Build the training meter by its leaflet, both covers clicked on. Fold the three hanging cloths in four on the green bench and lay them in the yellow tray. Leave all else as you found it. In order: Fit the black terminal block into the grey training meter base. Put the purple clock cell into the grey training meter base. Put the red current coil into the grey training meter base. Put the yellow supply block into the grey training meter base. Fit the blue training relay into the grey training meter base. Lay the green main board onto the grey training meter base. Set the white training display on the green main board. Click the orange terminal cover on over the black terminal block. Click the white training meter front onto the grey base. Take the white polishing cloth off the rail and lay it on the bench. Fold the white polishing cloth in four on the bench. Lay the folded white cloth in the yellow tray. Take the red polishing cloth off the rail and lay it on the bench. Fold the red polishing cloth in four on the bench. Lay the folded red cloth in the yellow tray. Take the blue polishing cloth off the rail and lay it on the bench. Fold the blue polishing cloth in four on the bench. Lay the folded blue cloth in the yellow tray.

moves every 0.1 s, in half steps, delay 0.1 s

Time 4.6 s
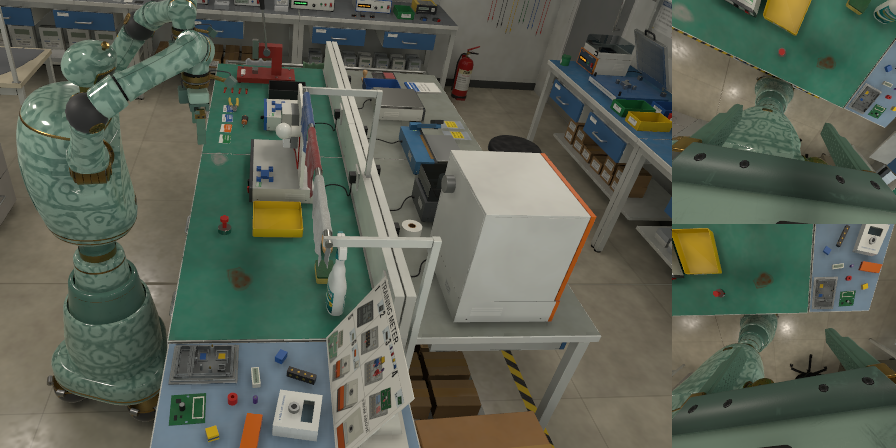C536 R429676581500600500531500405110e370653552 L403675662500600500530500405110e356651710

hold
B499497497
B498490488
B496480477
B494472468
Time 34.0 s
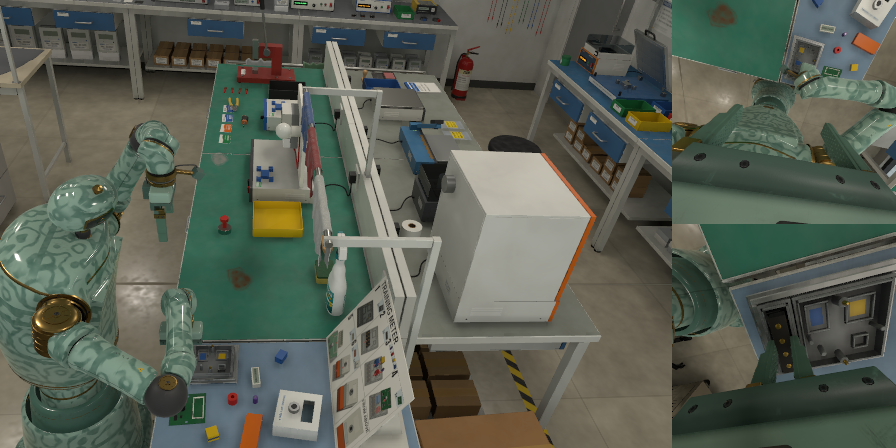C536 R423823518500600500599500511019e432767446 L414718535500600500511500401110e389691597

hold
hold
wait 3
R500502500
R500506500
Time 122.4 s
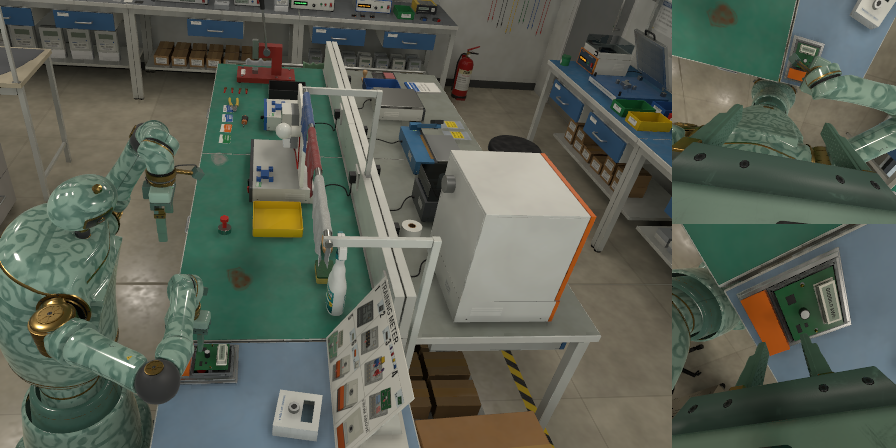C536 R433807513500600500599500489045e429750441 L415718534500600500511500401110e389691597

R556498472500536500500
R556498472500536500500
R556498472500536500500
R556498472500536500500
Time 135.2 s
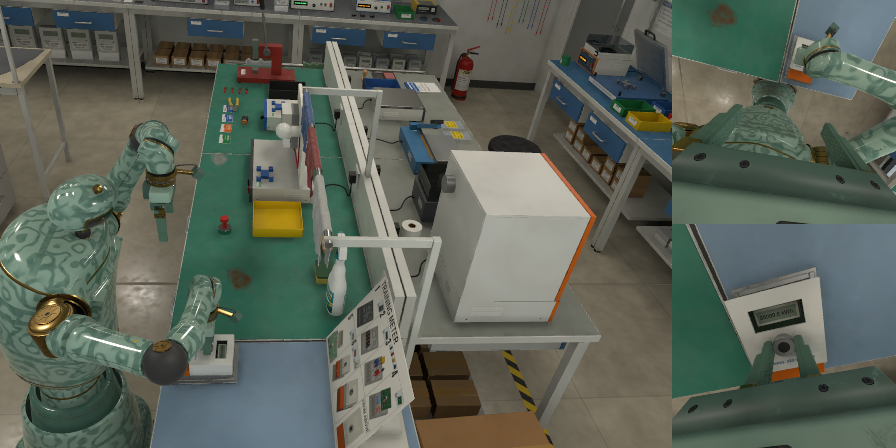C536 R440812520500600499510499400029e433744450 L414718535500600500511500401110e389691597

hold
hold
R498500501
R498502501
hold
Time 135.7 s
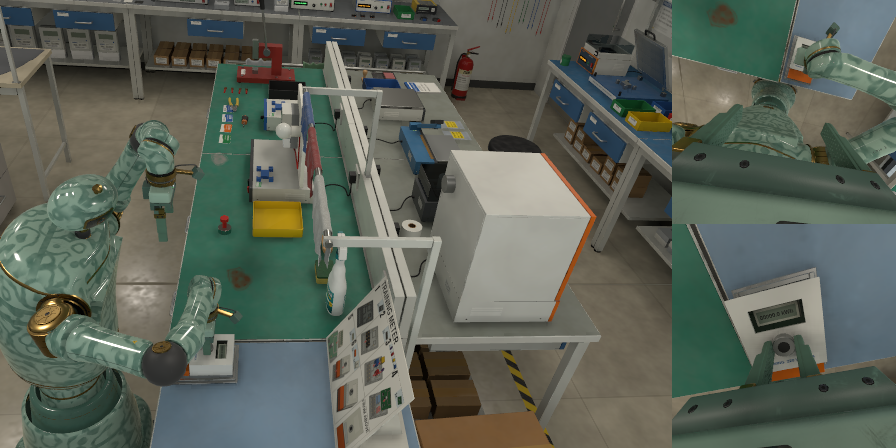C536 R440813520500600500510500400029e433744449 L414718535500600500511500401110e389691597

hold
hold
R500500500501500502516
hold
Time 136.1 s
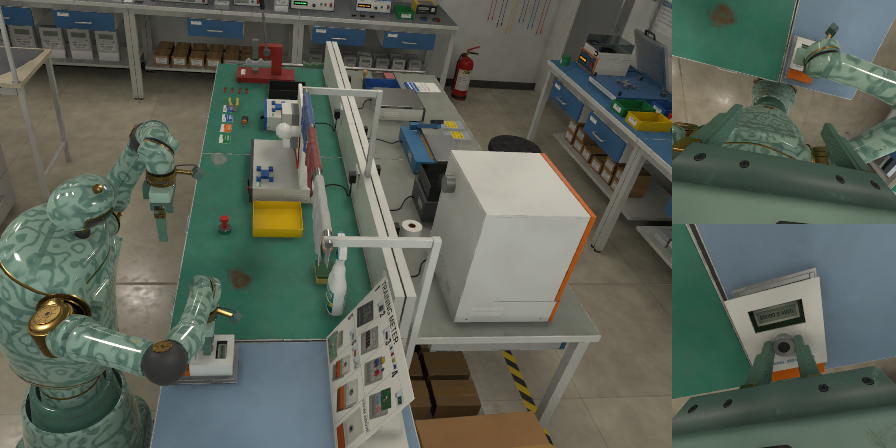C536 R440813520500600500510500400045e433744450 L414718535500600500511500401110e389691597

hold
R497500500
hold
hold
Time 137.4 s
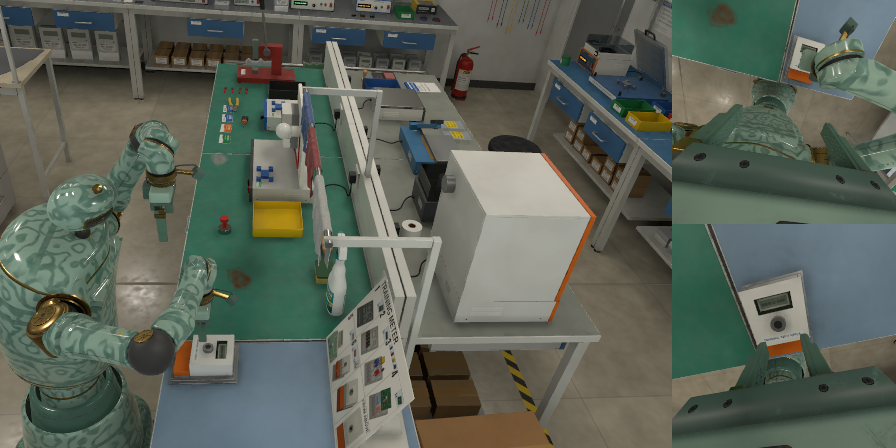C536 R438792517501600500511500401045e427731446 L415718535500600500511500401110e389691597

R495478493
R499492498
hold
hold
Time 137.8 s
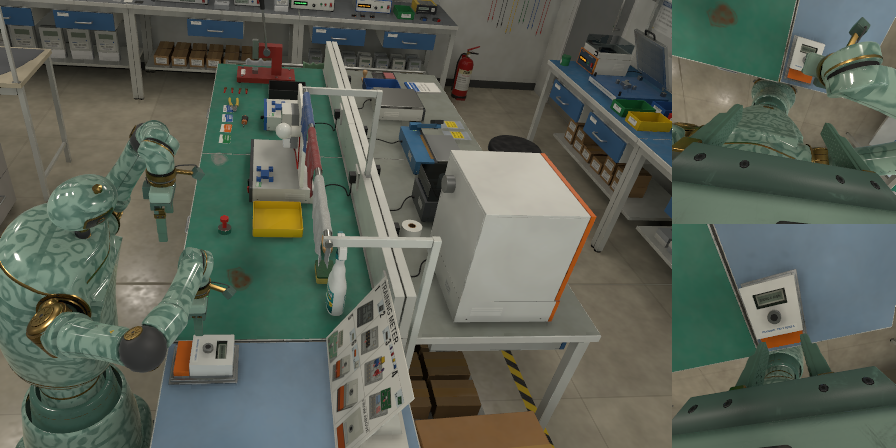C536 R437786515500600500511500401045e424727444 L415718535500600500511500401110e389691597

R498494501 L497494500
R497478500e487466502 L494478499e492480499
R496460501e475436503 L493462500e486462498
R496452501e472426505 L493452500e485454496
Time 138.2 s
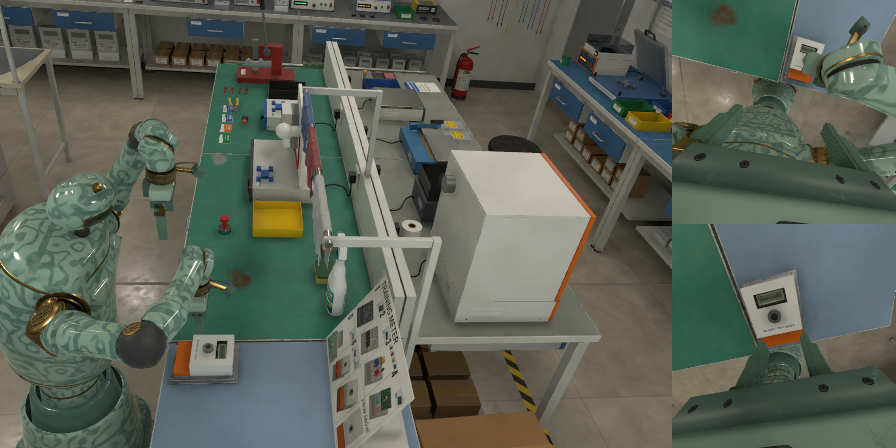C536 R437783515500600500511500401045e423725444 L414715534500600500511500401110e388690596

R498460501e477440506 L497460500e489462495
R503474500e485456506 L507474500e495474496
R504492499e492478503 L508492501
Re497494500
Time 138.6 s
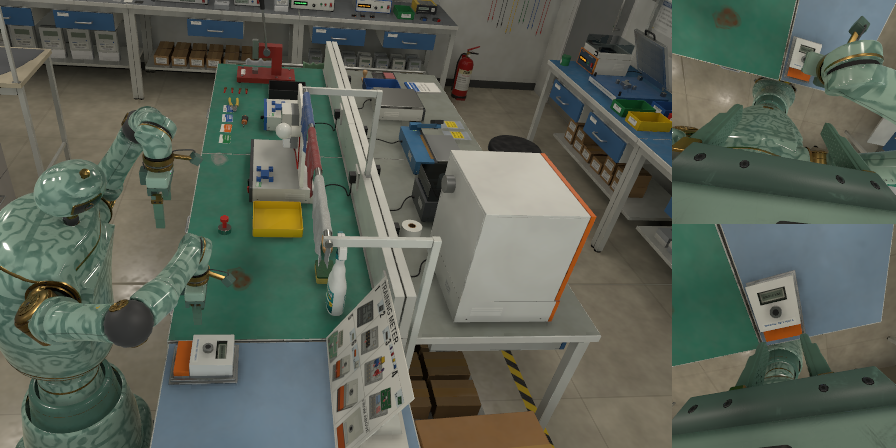C536 R437776515500600500511500401045e419712446 L414707534500600500511500401110e386682595

hold
hold
hold
R508498497502492499500 L501498509500500500496
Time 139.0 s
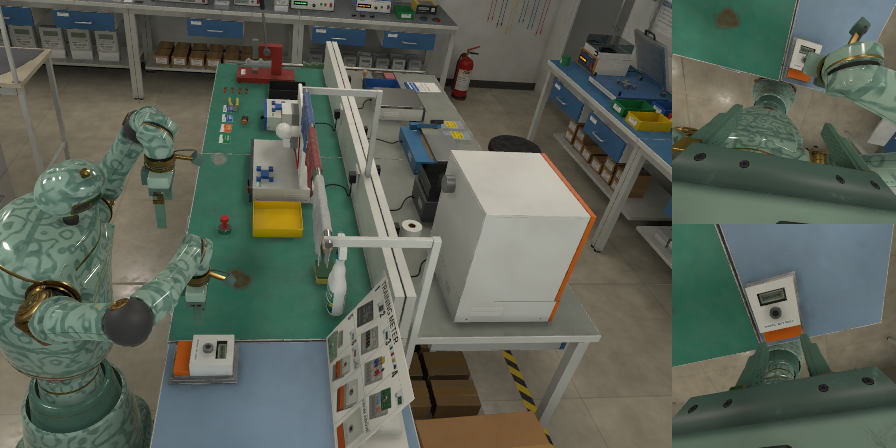C536 R437776515500600500511500401045e419711446 L414708535500600500511500401110e386682595

R519500492504484495497 L504500519500500500489
R527500486506474491500 L505500531
R534500483506468488497 L505500538500500500493
R538500481505466487500 L506500540
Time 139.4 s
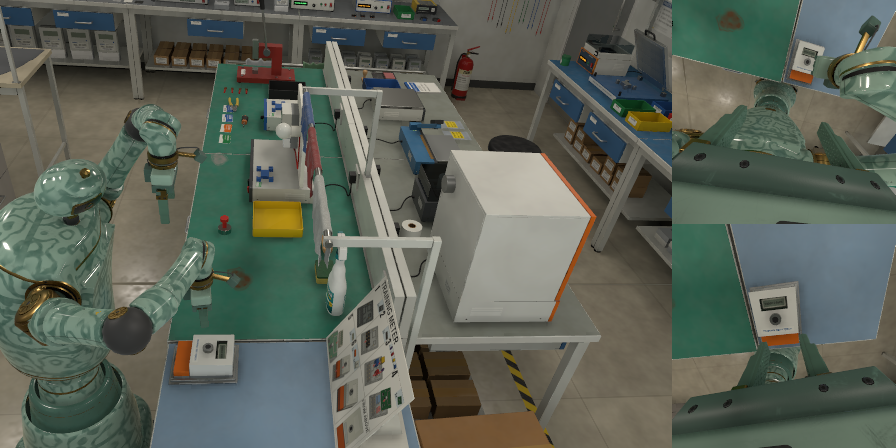C536 R442776513504600503525502403041e418714443 L416708539500600500511500401092e386682599

R539500482505466487500 L507500541500500500492
R538500481505466487500 L507502541
R538500481506466488496 L507502541500500500493
R539498482506466488500 L507502541
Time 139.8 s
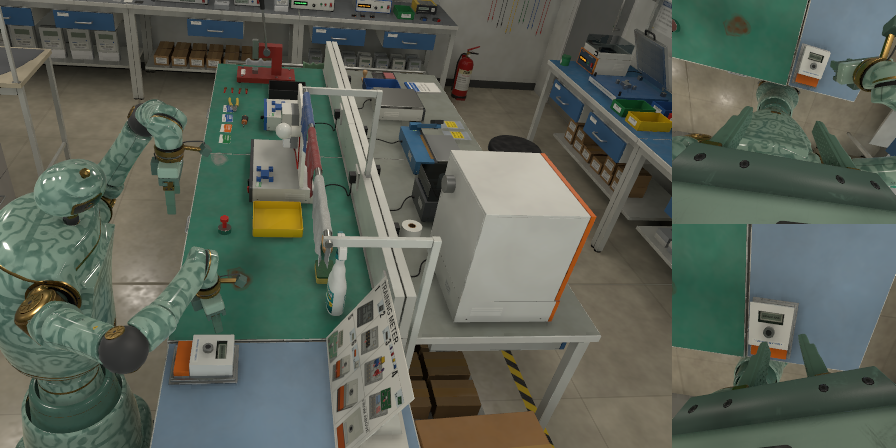C536 R450777509512599509548503412037e418720437 L417708548500600500511500401077e386682607

R538498485506466488500 L509502540500500500493
R538498485505466487500 L509504540
R537496486504468485500 L509508540500500500496
R532496490496472481500 L509510537502500499500
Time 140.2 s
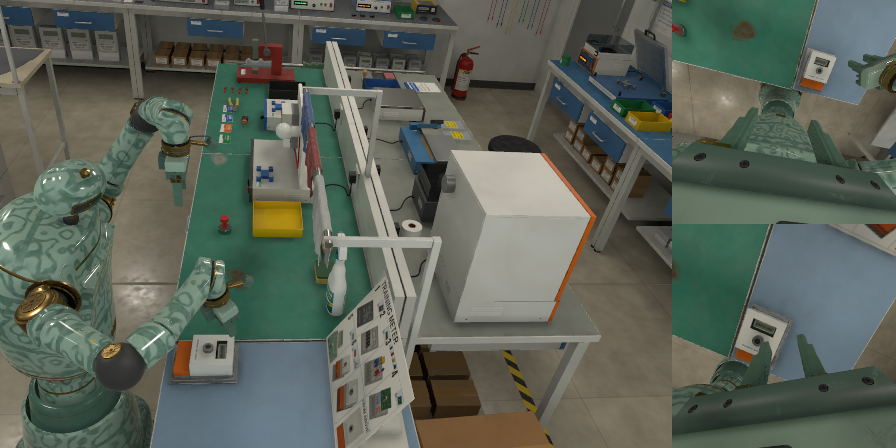C536 R458777506517597517568501427037e417727432 L419709556500600499511499401066e386683614

R526496491488478476497 L511510536502500496495
R523496494484482474500 L511512536501500494500
R520494493483482473500 L511516536501500494496
R523494494483482473500 L513518535502500496500
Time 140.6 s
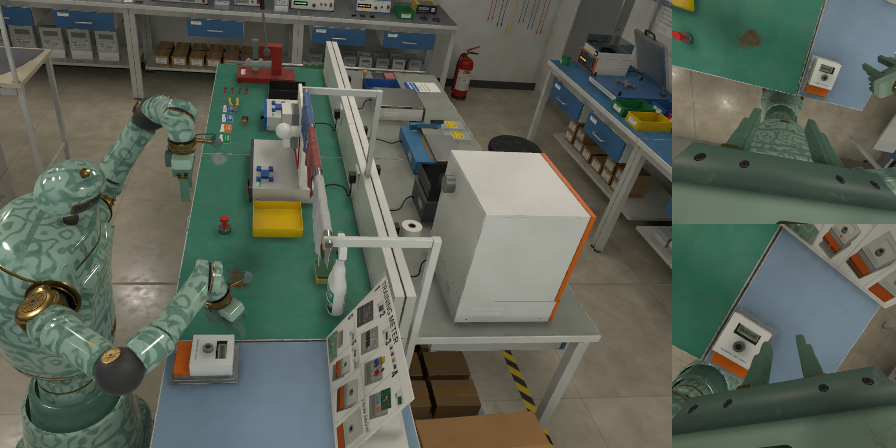C536 R464776504530594513578484440034e417729431 L422712564503600500511500401057e385684621

R523494494483482473500 L514518534502500496496
R523494494483482473500 L514518534501500494500
R521494495483482473500 L513520535501500494496
R521492495485482472500 L513520535501500494500
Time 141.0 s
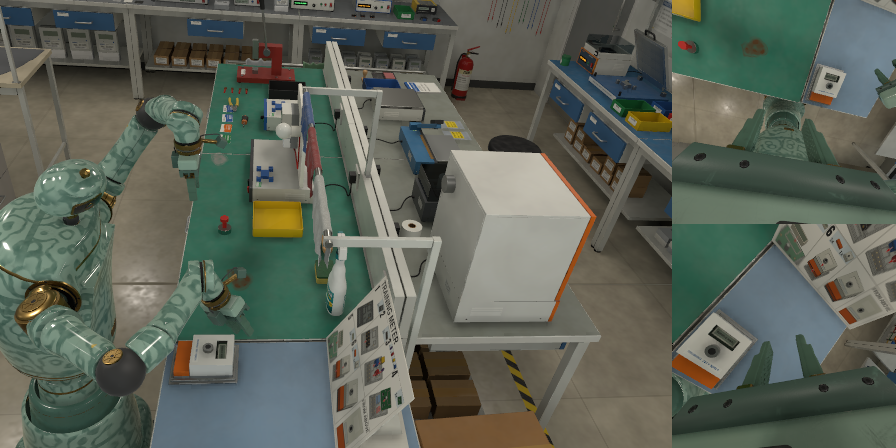C536 R469775502549587506580459456034e417730431 L426716572507600501511500401049e385688629

R523492494485482472500 L514518534499500496496
R524490495483482473500 L514518534499500496500
R522490497483482473500 L513520535501500494495
R520490498483480473500 L513520535501500494500
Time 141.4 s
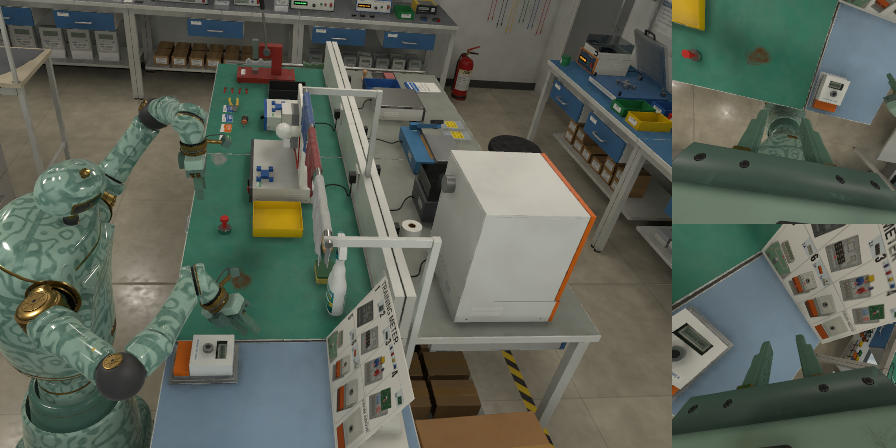C536 R474773502563578504575441471034e417732430 L429720579510599501511500401040e384690634

R520490498485480472497 L513518532501500494496
R522492497485482472500 L513518532501500494500
R522490497483482473500 L514518534502500496496
R520490498484482474500 L513520535502500496500
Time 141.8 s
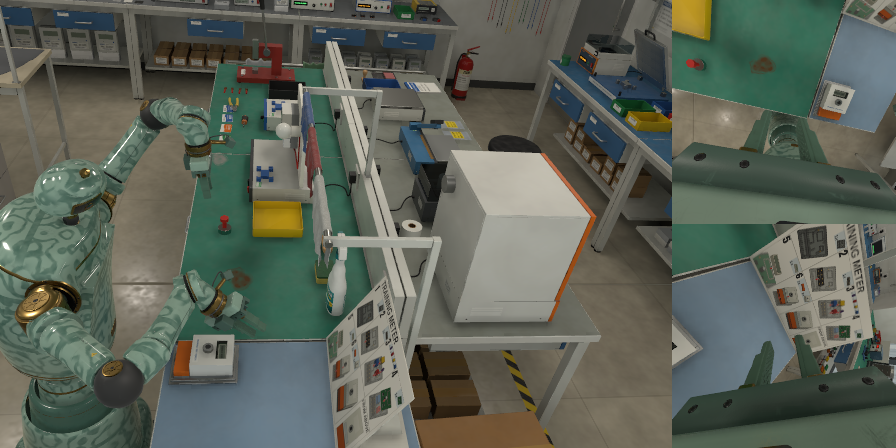C536 R479772501576565506565425488031e416736429 L432724586514599501511500401032e383693640

R519490499484482474500 L513518532501500494500
R514492500488486479500 L509514526
R510494500491490484500 L506508518500500497500
L503504510
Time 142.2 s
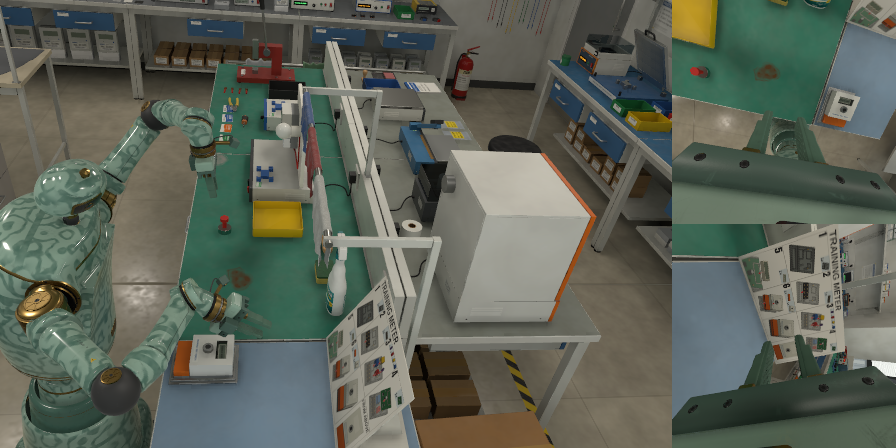C536 R482770501585552509552415504031e415739427 L434728592517599502511500401032e382697645

L500502503500500500497
R500498500 L500500500500500500497
hold
hold
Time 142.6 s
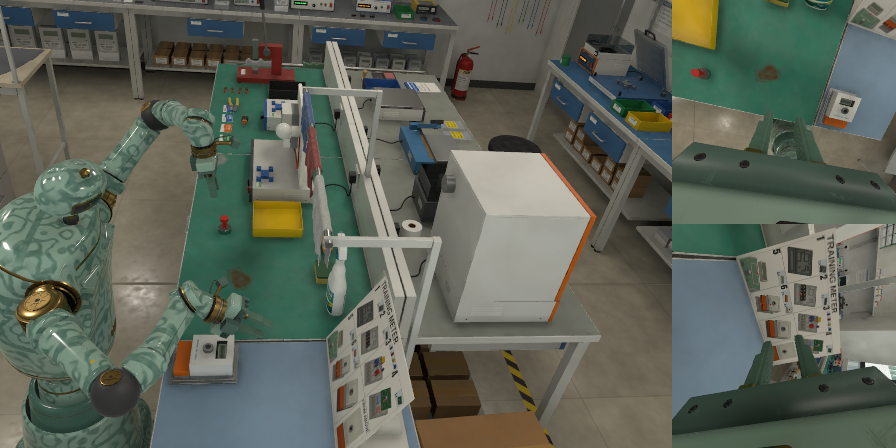C536 R483770501586551509550414505031e415740426 L435728593517598502511500401029e382697646

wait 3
L497498500
hold
L497498500
hold
hold
L500500500
L505502497498498497500
L516510491494496495500e506506501
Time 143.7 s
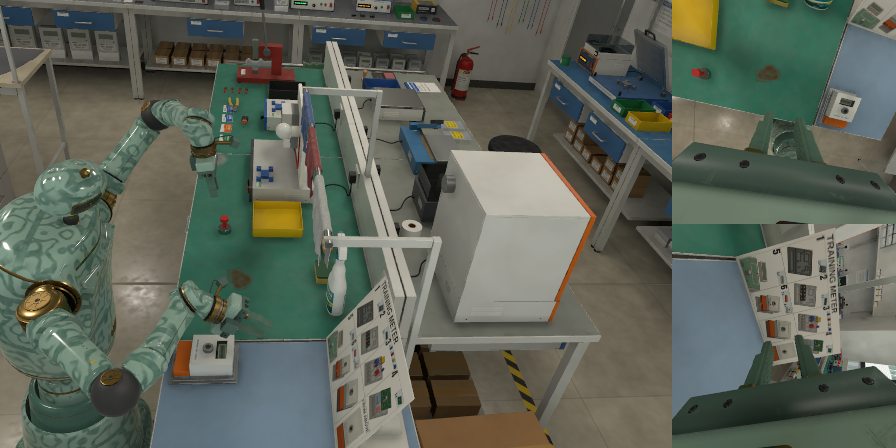C536 R483770501586551509550414505031e415740426 L435728593517598502511500401029e382697646

L529518482490492493500e508508501
L539526472483490490500e513512501
L547530462478486486500e517518503
Re499494498 L551534451471484486500e521522505
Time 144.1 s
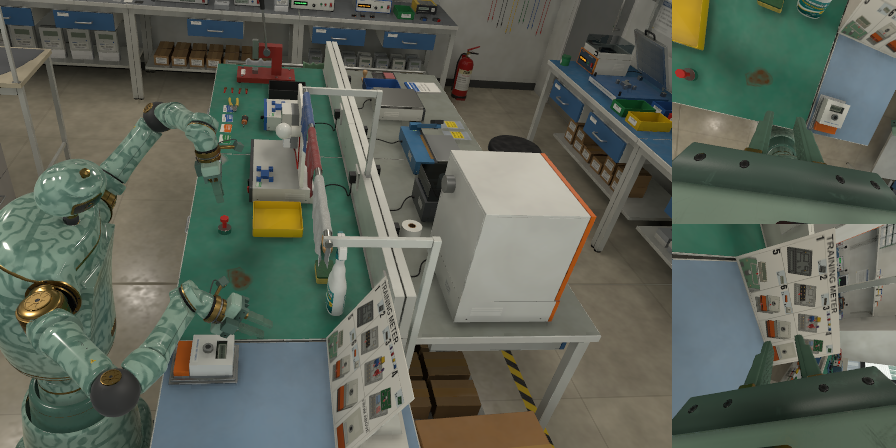C536 R483770501586551509550414505031e415740426 L440732589522597496516492402029e384699646

L553536440461480486500e521524505
L552534429453476489500e522528507
L550532423445474492500e522530507
L547526418440474496500e523532505
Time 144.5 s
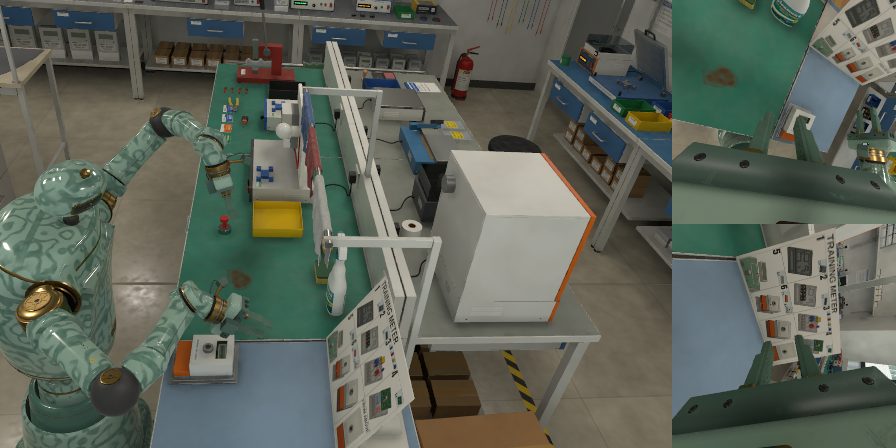C536 R483770501586551509550414505031e415739426 L452739578533591476528466410029e389704647

L539520416435472502500e523536508
L532510421434472507500e522536507
L527502427435474512500e519534506
L521496436436476514500e516532506
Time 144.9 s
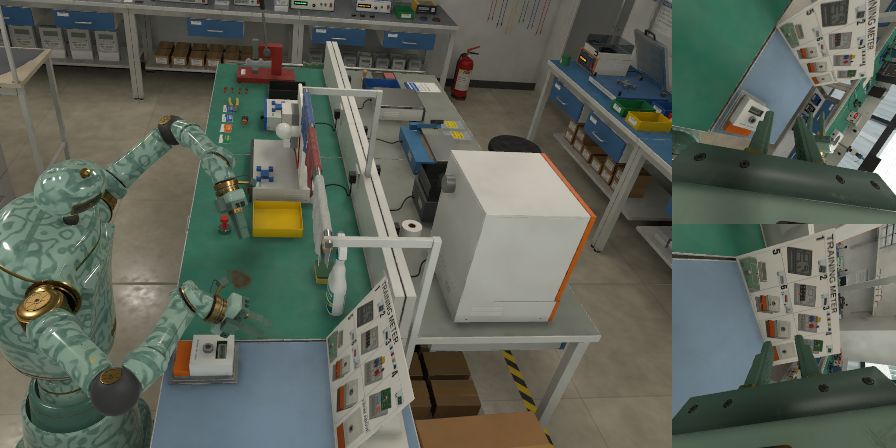C536 R483770501586551509550414505031e415739426 L461744559540572443546430445029e395712647

L518492446440478516500e513530508
L513490459447482515500e512528506
L510490469458486513500
L507492478468490510500
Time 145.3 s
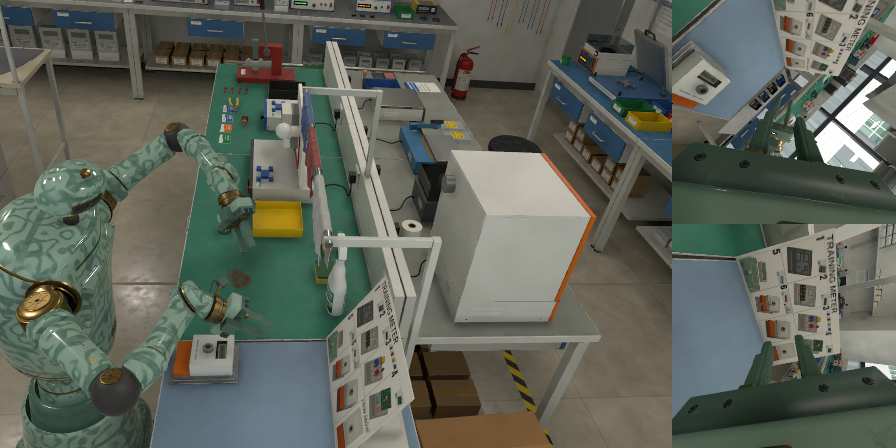C536 R483770501586551509550414505031e415739426 L465743549542552426559422479029e397716648

L502492486479494508500
hold
L499496498497498500500
hold
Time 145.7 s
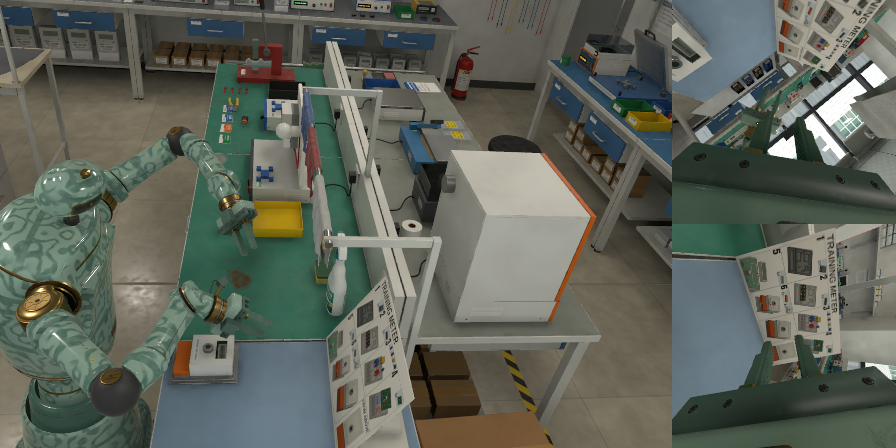C536 R483770501586551509550414505031e415739426 L466742546543542420564423495029e398719648

L499500498500500500500
hold
L499498498498500501500
L503492490488498504500
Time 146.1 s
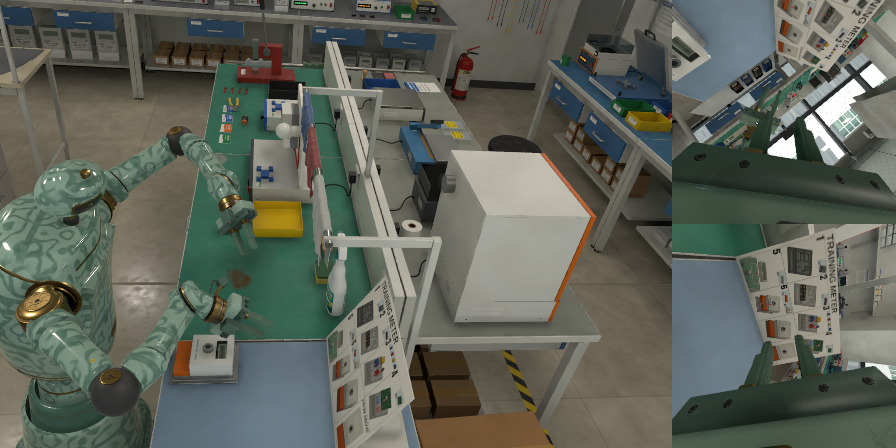C536 R483770501586551509550414505031e415739426 L466742546544542420564423495029e398719648

L507486478471494511500e509512496
L513480466454488518500
L518472463441486524500
L520468466433484530500
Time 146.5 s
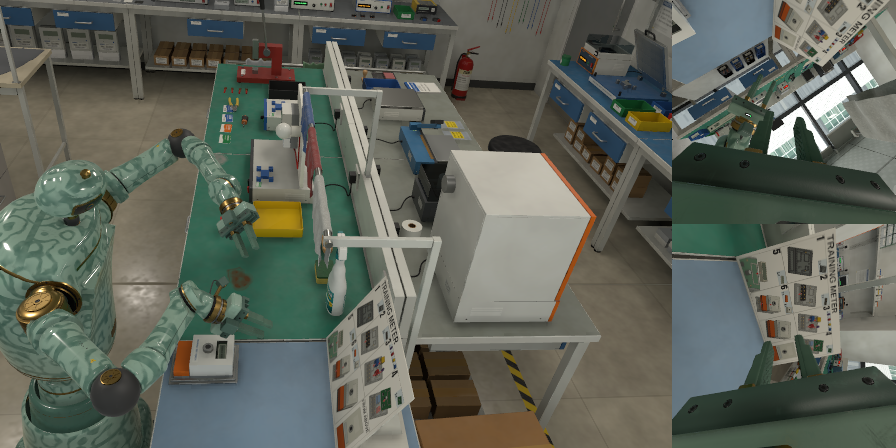C536 R483770501586551509550414505031e415740426 L467739542545529416569429512029e400720647

L524466478432484531500
L524470488436486528500e519532492
L519478496447490523500e517530490
L513486501464494515500e509520496
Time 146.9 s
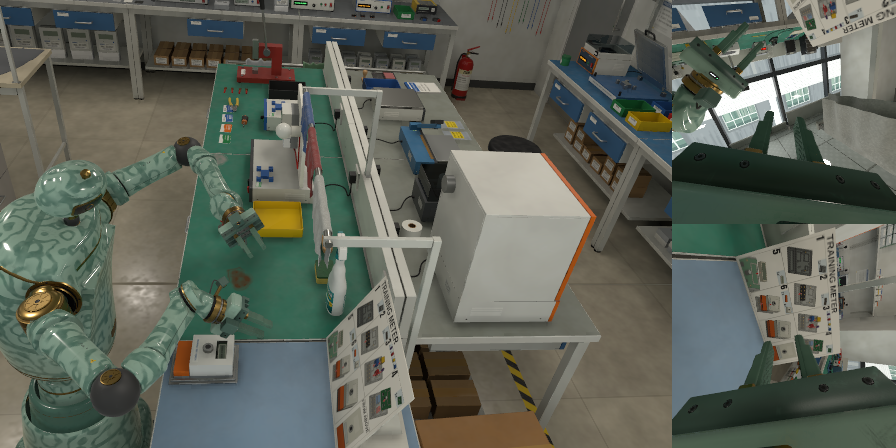C536 R483770501586551509550414505031e415739426 L473732536552496414579464549029e405728644

L507494503481496508500
hold
hold
L499498498
